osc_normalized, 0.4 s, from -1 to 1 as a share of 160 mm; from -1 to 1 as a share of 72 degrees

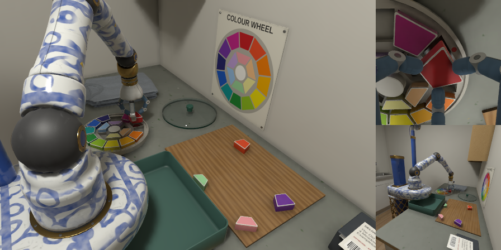R 363 440 57, 3 1 -100, 60 -80 1, 39, tips 0 -28 133, 23 13 133, -24 14 133. Base. Camera 71 -413 614, 45 69 -56, 85 -53 3

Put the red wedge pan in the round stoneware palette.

[0.002, 0.004, -0.041, 0.008, -0.020, 0.006, 0.65, 0.000, 0.000, 0.000, 0.000, 0.000, 0.000, 0.000, 0.000, 0.000, 0.000, 0.000, 0.000]
